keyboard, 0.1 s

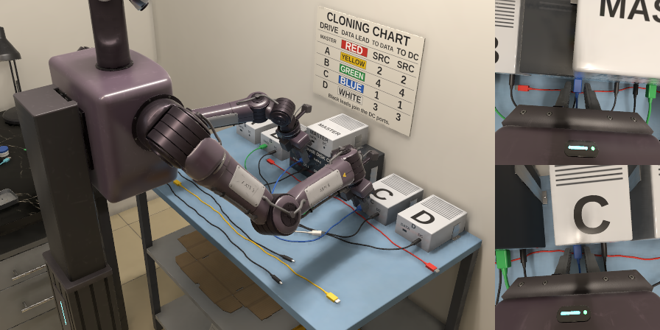R 324 956 1357, 33 91 25, 60 0 -80, 25. L 166 913 1563, 34 91 25, 60 0 -80, 25. Base. Camera 995, -1 52 86, 100 1 0

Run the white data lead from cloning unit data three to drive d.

R> a1 r2 z5 L> r2 s1 z5
